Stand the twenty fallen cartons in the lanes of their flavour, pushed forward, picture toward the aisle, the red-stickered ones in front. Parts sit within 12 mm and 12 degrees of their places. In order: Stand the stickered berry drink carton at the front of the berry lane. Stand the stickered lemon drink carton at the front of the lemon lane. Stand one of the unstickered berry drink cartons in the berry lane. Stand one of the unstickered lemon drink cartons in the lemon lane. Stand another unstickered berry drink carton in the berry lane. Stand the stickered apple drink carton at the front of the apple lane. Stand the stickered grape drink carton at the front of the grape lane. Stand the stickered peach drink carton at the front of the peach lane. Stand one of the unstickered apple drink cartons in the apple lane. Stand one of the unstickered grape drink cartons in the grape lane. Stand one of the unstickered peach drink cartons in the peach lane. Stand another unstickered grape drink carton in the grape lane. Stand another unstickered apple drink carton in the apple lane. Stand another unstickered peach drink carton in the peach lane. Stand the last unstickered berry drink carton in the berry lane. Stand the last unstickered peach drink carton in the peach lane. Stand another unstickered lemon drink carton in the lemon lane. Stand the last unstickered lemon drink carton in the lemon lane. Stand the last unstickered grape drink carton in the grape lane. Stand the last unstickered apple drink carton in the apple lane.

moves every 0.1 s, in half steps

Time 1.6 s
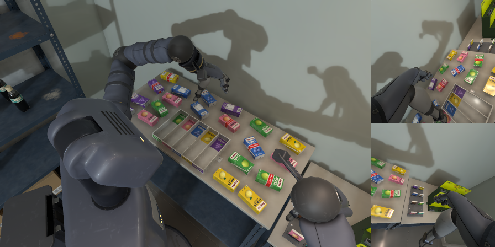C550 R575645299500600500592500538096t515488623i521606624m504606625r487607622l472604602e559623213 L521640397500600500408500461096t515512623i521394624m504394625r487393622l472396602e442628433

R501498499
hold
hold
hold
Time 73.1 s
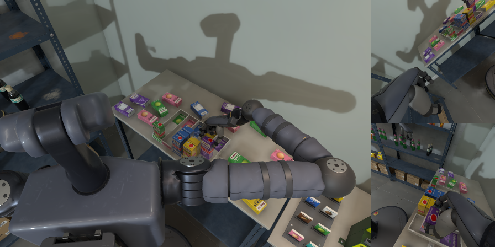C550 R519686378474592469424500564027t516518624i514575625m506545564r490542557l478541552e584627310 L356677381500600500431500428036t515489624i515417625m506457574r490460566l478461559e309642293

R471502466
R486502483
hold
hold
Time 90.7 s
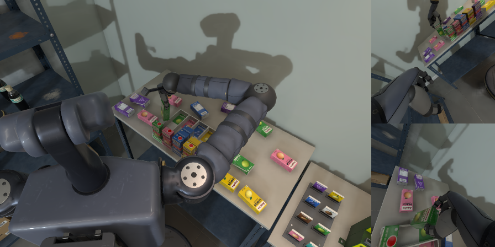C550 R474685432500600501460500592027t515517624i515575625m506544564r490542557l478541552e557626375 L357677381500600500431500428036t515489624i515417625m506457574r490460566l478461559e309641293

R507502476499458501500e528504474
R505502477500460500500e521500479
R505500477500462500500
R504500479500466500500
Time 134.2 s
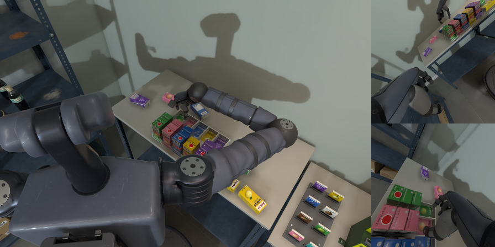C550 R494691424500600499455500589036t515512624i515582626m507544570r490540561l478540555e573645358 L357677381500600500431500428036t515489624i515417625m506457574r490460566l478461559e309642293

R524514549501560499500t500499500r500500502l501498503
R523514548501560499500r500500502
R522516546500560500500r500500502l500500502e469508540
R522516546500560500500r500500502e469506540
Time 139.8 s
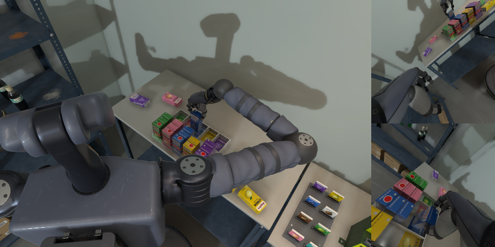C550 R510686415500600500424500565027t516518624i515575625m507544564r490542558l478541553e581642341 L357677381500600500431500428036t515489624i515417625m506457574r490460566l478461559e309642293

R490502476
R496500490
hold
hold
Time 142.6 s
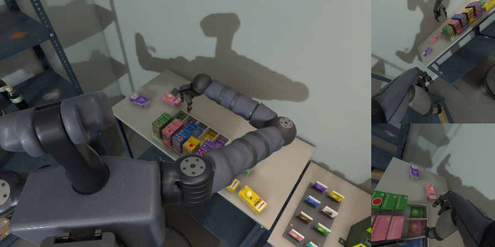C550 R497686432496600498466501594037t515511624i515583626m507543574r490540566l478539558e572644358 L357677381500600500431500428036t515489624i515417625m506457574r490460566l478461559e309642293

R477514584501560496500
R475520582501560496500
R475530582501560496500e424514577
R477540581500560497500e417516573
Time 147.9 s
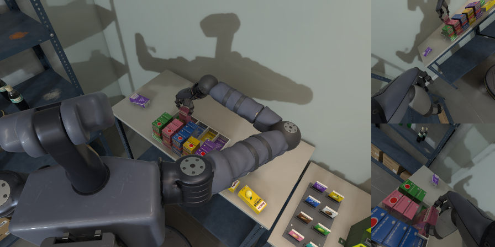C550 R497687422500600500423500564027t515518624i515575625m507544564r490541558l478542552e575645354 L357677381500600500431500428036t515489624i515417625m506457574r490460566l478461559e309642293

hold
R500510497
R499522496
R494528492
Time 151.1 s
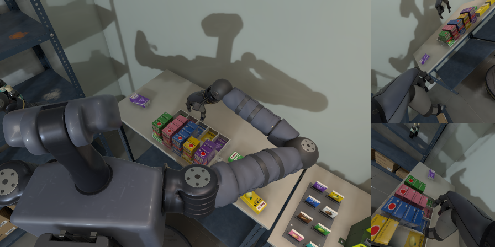C550 R511680409500600500434500575038t515510624i515582625m507544574r490540566l479539559e582644335 L371677394500600500421500439036t515489624i515417625m506457574r490460566l478461559e310642314

B500500431
B500500426
R501500499 L501500499 B500500423
B500500422
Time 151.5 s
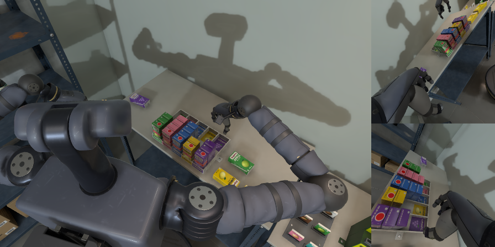C550 R535680392500600500452500588038t515510624i515582625m507544574r490540566l479539559e588644304 L395677409500600500409500458036t515489624i515417625m506457574r490460566l478461559e319642344

B500500423
B500500426
B500500430
B500500436
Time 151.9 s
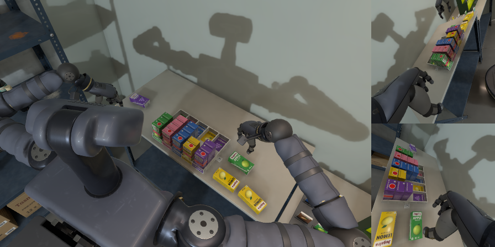C550 R556680370500600500473500596038t515510624i515582625m507544574r490540566l479539559e587644272 L423677417500600500402500479036t515489624i515417625m506457574r490460566l478461559e333642372

B500500444
B500500454
R499500501 B500500464
L497500500 B500500474
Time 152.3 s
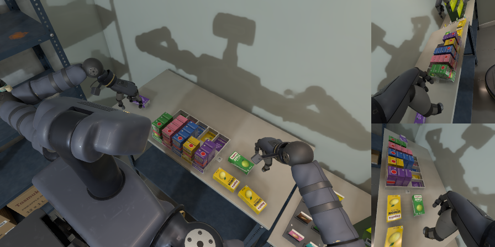C550 R566681353500600500488500599038t515510624i515582625m507544574r490540566l479539559e583644252 L441677420500600500400500494036t515489624i515417625m506457574r490460566l478461559e346642388

R497498503 B500500485
R497498503 L497500500
hold
hold
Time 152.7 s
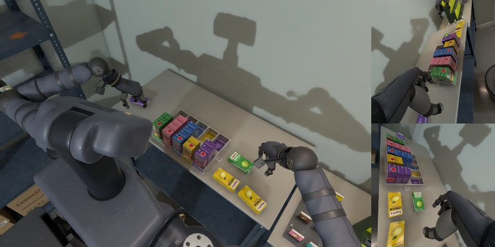C550 R567680350500600500490500600038t515510624i515582625m507544574r490540566l479539559e582644248 L444677420500600500400500496036t515489624i515417625m506457574r490460566l478461559e349642390

hold
R501500499501500501500
hold
R500500500
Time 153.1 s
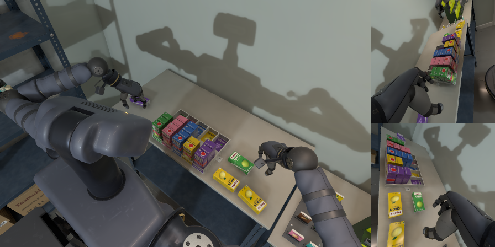C550 R567680350500600500490500600038t515510624i515582625m507544574r490540566l479539559e582644248 L444677420500600500400500496036t515489624i515417625m506457574r490460566l478461559e349642390

hold
hold
hold
R490510499500508494500
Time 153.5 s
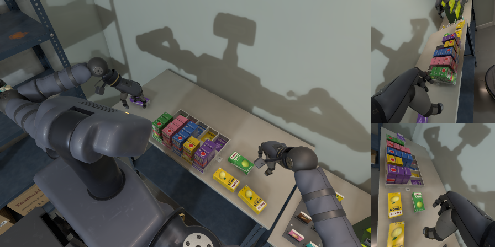C550 R567681351500600500491500600038t515510624i515582625m507544574r490540566l479539559e582644248 L444677420500600500400500496036t515489624i515417625m506457574r490460566l478461559e349642390

R477520497500516489500
R469528497498522484500
R466530497498528482500
R463536497498534476500
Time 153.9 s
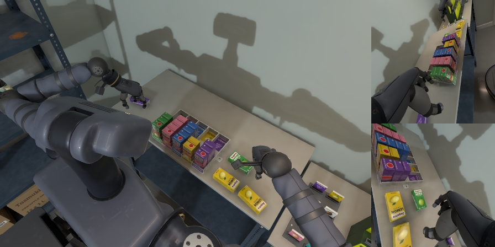C550 R561687350513599498510501600038t515510624i515582625m507544574r490540566l479539559e582645251 L444677420500600500400500496036t515489624i515417625m506457574r490460566l478461559e349642390

R460540500496538473500
R459544502493542470500
R458548503490548470500
R458552503487550470500
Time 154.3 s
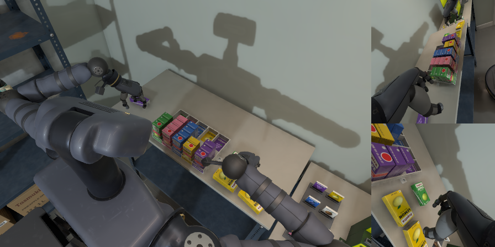C550 R552697349531594486541501591038t515510624i515582625m507544574r490540566l479539559e583653271 L444677420500600500400500496036t515489624i515417625m506457574r490460566l478461559e349642390

R458556503484548470500e473536656
R459560505483542475500e470488650
R469558503484532479500e469444635
R483546500490520487500e477444589
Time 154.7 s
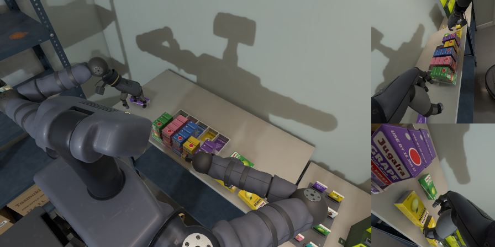C550 R545709349540585466565500576038t515510624i515582625m507544574r490540566l479539559e577652302 L444677420500600500400500496036t515489624i515417625m506457574r490460566l478461559e349642390

R494534497e486466543
R500520497
hold
hold
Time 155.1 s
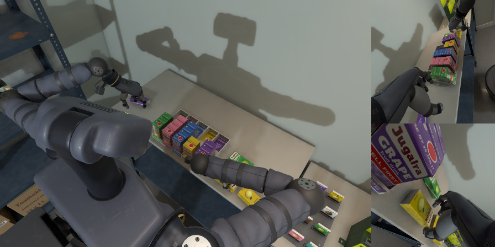C550 R545712349540585465566500575038t515510624i515582625m507544574r490540566l479539559e575648307 L444677420500600500400500496036t515489624i515417625m506457574r490460566l478461559e349642390

hold
R501506496500498500500e503494497
R504514493t500505500i500496500e500492500
R506516494500498500500i500495500e500488503
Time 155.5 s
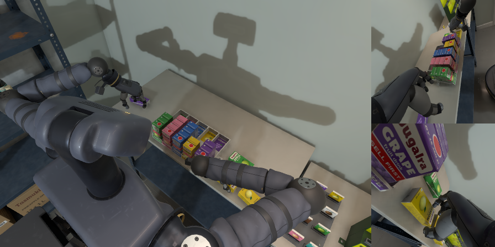C550 R545714348540585465565500576035t515512624i515581625m507544574r490540566l479539559e576647307 L444677420500600500400500496036t515489624i515417625m506457574r490460566l478461559e349642390

R503516497t500505500i500495500e497494506
R500512500t500504500i500495500e497490509
R499506501t500504500i500495500e499490507
Ri500498500e499494504
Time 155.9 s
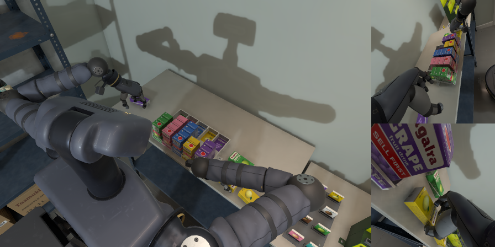C550 R546716348540585465565500576029t515516624i515576625m507544574r490540566l479539559e575645308 L444677420500600500400500496036t515489624i515417625m506457574r490460566l478461559e349642390

Rt500501500i500498500
Rt501505500i501494499m500500499r500500498l500500499
Rt501506500i501492499m500500497r500500497l500500497
R499498501t501508499i501492499
R494478506i501492499m500500497r500500497e493468516
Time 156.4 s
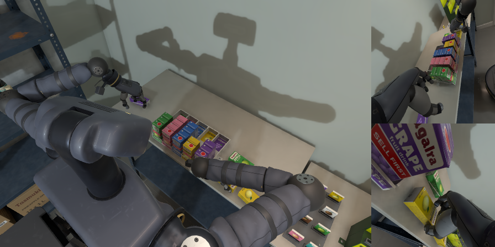C550 R545716348540585465565500576027t515517624i515575625m507544572r490540564l479540557e575645309 L444677420500600500400500496036t515489624i515417625m506457574r490460566l478461559e349642390

R487452510501500501500m500500497r500500497l501501498e487428527 Le501498501
R479428519506500506500m500500497l501501498e483400526
R469416526509498508500t500507499m500500497r500500497l500501498e483402514
R459408536510484513500e490420496
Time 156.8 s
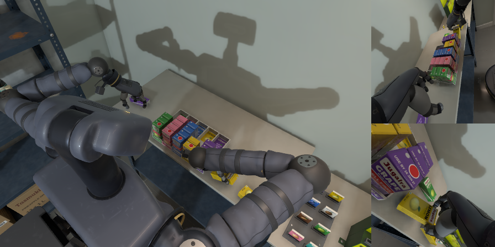C550 R541703352537587469565500576027t515517624i515575625m507544568r490540561l479540555e572626313 L444677420500600500400500496036t515489624i515417625m506457574r490460566l478461559e349641390

R458410543511470517500m500500497r500501498l500500498e503442475
R472422551511456517500e512454456
R488442558509446517500e524482442
R506464565504440516500m500501499r499501499l500501499e533506432
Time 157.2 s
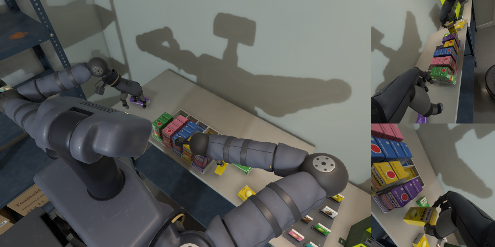C550 R534687363533593486538500592027t515517624i515575625m507544565r491541559l479540553e574617305 L444677420500600500400500496036t515489624i515417625m506457574r490460566l478461559e349642390

R526484571504440516500e533520432
R536498572504440516500e526526442
R535504570502438516500e519524457
R522506572500438514500e508520486
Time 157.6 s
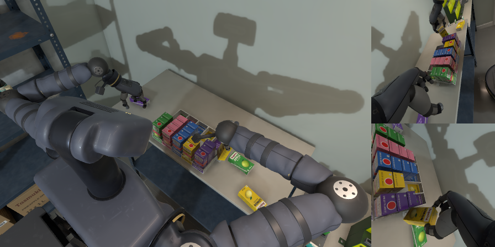C550 R539685379525597500493502600027t515517624i515575625m507545564r490541558l478541552e580621294 L444677420500600500400500496036t515489624i515417625m506457574r490460566l478461559e349641390

R502504575499440516500
R472502568497440517500
R450500560496442516500
R438502551494444514500
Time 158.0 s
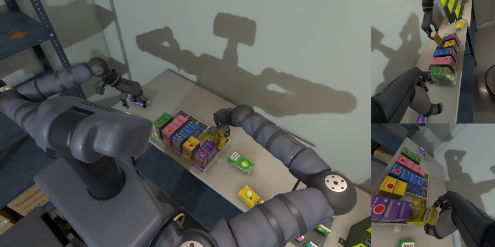C550 R533685394512599506451501587027t515517624i515575625m507545564r490541558l478541552e578625301 L444677420500600500400500496036t515489624i515417625m506457574r490460566l478461559e349642390

R435500546493446513500
R435500529492456511500
R439500510493468510500
R452504486493482507500e489508520
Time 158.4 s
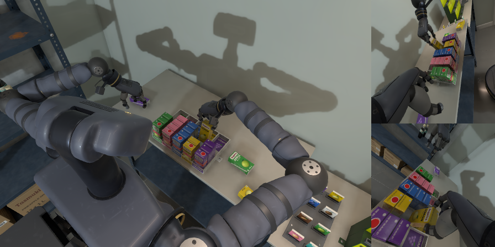C550 R519686401502600502425500566027t515517624i515575625m507545564r490541558l478541552e572633314 L444677420500600500400500496036t515489624i515417625m506457574r490460566l478461559e349642390

R466504472496494504500e500498500
R483502478e504496493
hold
hold
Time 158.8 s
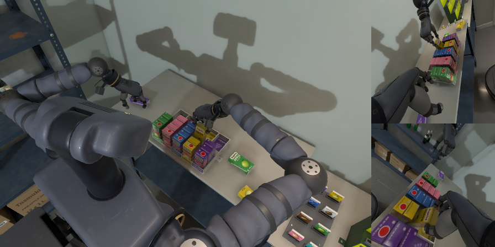C550 R514686396500600500423500564027t515517624i515575625m507545564r490541558l478541552e572632314 L444677420500600500400500496036t515489624i515417625m506457574r490460566l478461559e349642390

hold
R507502507
R511506511
R507512507
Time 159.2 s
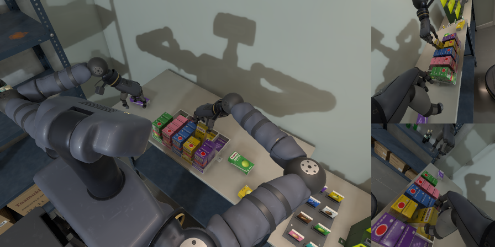C550 R516687398500600500423500564027t515517624i515575625m507545564r490541558l478541552e572633314 L444677420500600500400500496036t515489624i515417625m506457574r490460566l478461559e349642390

R500518500
R491524489
R483528478
R479524473
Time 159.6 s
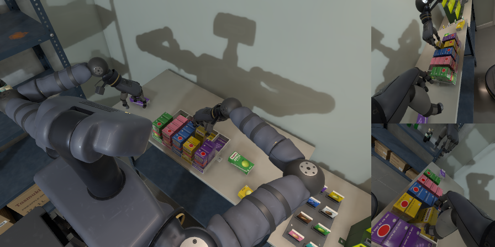C550 R515691397500600500423500564027t515517624i515575625m507545564r490541558l478541552e572636314 L444677420500600500400500496036t515489624i515417625m506457574r490460566l478461559e349642390

R479516473
R484512482e503492494
R493514490t500506499i500495499r500501499e500496500
R497512497t500502500i500498500r500501500
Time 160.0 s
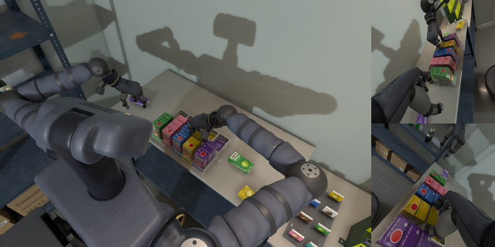C550 R511696392500600500423500564027t515517624i515574625m507545564r490542558l478541552e573635312 L444677420500600500400500496036t515489624i515417625m506457574r490460566l478461559e349642390

R500512500t500499500i500501500r500499500
Rt500498500i500502500r500499500
Rt500497500i500504500
hold
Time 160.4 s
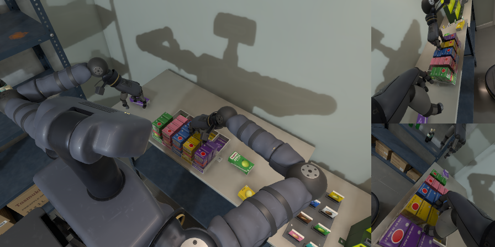C550 R511697392500600501423499564030t515515624i515575625m507545564r490541558l478542552e573636312 L444677419500600500400500496036t515489624i515417625m506457574r490460566l478461559e349641390

Rt500498500
Ri500504500
R501490499t500498500i500505500
R501466496
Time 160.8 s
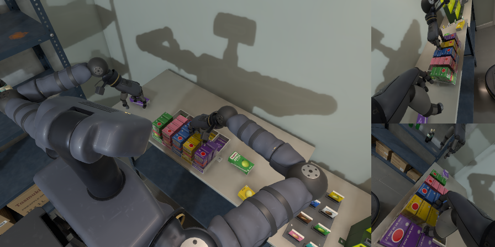C550 R511695392500600501423499564034t515513624i515579625m507545564r490541558l478542552e573636312 L444677420500600500400500496036t515489624i515417625m506457574r490460566l478461559e349641390

R514450480500512497500t500499500i501504500
R535450456504528493500i500501500
R555464436508542489500t500498500i500503500m500499504r500500503l500499502
R566482425510550487500i500502500m500499507r500500504l501497503e528448404
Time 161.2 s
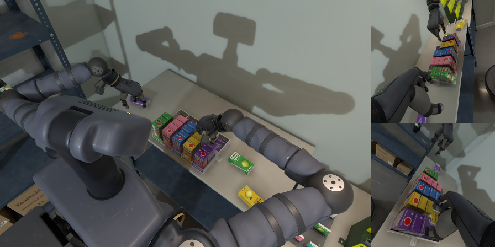C550 R520686382507600504440501580036t514512624i515582625m507544566r490541559l478541553e578626301 L444677420500600500400500496036t515489624i515417625m506457574r490460566l478461559e348641390

R574492433510554487500m500499507l501498504e522464406
R583498453507556484500m500500506r500500502l501498503e515484428
R582502457506556483500r500500502l500500502e509492442
R572506447503556483500r500500502l500500502e508500449
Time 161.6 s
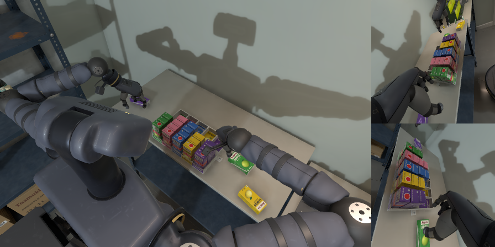C550 R536686372518598505473500596037t515511624i515583625m507543573r490541562l479539557e582621283 L444677420500600500400500496036t515489624i515417625m506457574r490460566l478461559e349642390

R562508437501556482500r500500502l500500502e504508465
R556512434500556480500r500500502e504506476
R555518433497556480500r500500502l500500502e501504487
R555524436496558482500e501508499
